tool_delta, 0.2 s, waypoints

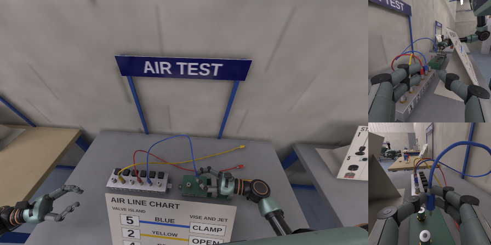R 65 589 231, -95 13 30, 29 -3 96, 7, tips 0 -12 144, 12 11 146, -12 14 146. L -405 557 138, 95 -1 30, 30 8 -95, 28, tips 0 23 145, 12 -22 147, -12 -22 146. Base. Camera 739, 0 72 69, 100 0 0

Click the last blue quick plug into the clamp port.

R505479523496512503493t500527483i500478488m500477488 L500500500500500500499t500501500i500499500m500500500 B500500500
